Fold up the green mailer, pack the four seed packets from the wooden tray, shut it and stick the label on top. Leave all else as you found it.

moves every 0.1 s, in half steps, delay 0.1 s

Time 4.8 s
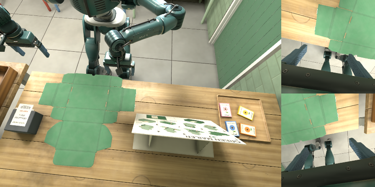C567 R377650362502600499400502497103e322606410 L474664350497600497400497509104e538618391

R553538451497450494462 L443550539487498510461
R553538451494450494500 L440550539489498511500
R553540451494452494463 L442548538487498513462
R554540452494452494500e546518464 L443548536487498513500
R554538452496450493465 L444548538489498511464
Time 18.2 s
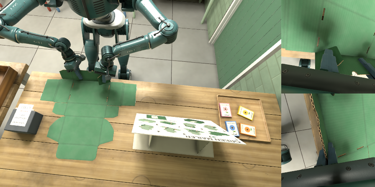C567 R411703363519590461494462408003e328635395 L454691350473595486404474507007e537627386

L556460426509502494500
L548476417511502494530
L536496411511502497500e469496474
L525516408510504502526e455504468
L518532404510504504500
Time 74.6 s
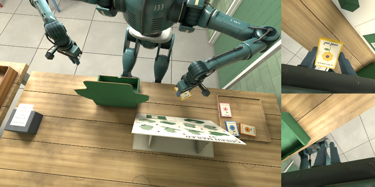C567 R417667366500600500409500543012e380612431 L552680331501600500408501461057e619613353

L374492520500522503500e397474427
L375494516501520501500e388476434
L374496511500520500500e382486442
L374498509499520501500e379492454
L374500506499518501500e377496466
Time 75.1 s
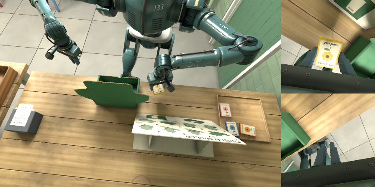C567 R417667366500600500409500543012e380612431 L517678337501600500402501480057e587608337

L371500503500518503500e374500478
L373500502501518501500
L374500500499518501500
L373500502499518501500
L377502503499516501500
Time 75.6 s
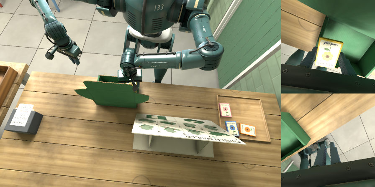C567 R417667366500600500409500543012e380612431 L482678338501600500400501497057e552610335

L392514502499514501500e398518524
L412528499499512501500e416522526
L442548498499508501500e443532519
L469568497499504501500
L489580494
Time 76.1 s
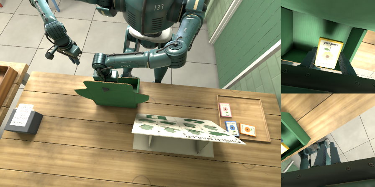C567 R417667366500600500409500543012e380612431 L458689340501600500400501508057e532619341

L499578496
L500560500
L500542500
L501530499
L500522497500502500513
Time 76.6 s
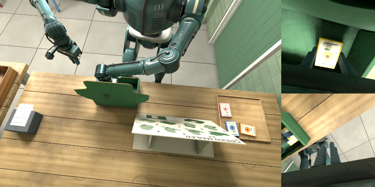C567 R417667366500600500409500543012e380612432 L458704339500600500400500508057e530628341

L500512500
L500504500
hold
hold
hold
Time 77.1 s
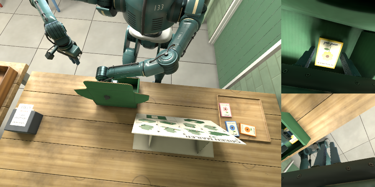C567 R417667366500600500409500543012e380612432 L458705339500600500400500509070e530629341

L500452500e507464496
L501404499e511436494
L506390500
L517402500
L548428498500498500500
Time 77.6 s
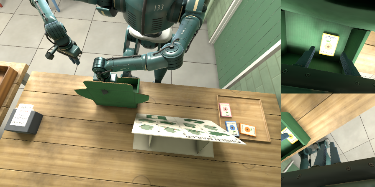C567 R417667366500600500409500543012e380612432 L461681339500600500400500509070e534616340

L582458498
L612482497e608472473
L630494496e625478479
L634500497503498500500e632488489
L637504497e634496500
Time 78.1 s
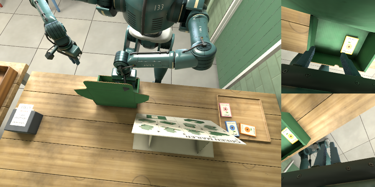C567 R417667366500600500409500543012e380612432 L494677338499600500400499508070e564609334

L637504494e633498513
L637502494e631502525
L636502493e630506538
L633504490501498499500e625510551
L632506486
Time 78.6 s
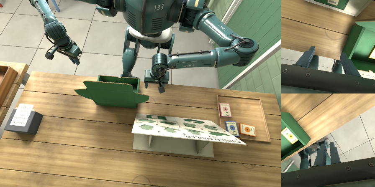C567 R417667366500600500409500543012e380612432 L527678335499600500400499507070e601610342

L629506480
L628506476
L628506473500498497500
L625506470
L625508470
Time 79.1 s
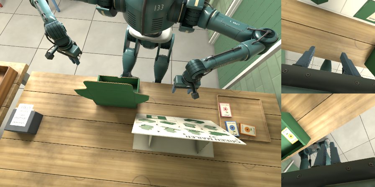C567 R417667366500600500409500543012e380612432 L565679327499600500400499506070e628617363

L625508470501498499500
L626506469
L626506469
L625508470
L623508469499498499500
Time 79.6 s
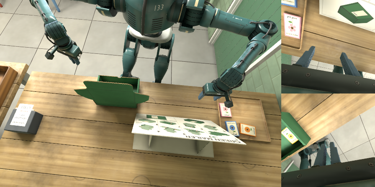C567 R417667366500600500409500543012e380612432 L595680319499600500400499505070e639624381

L625506470
L625506470
L616506473501498499500
L577504481
L535502490
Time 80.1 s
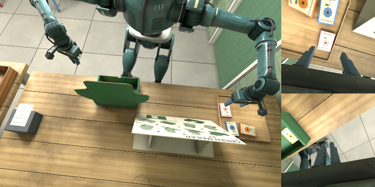C567 R417667366500600500409500543012e380612432 L626682312499600501400499503070e640625385

hold
hold
hold
L500500500
L500502500499506499505
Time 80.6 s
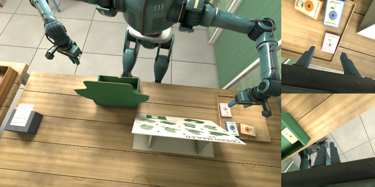C567 R417667366500600500409500543012e380612432 L627682311500600500400500504071e640625385

L499512501503538497500
L494524503506572494506
L494530503506588494500
L494530503506590494507
L493528504506590494500
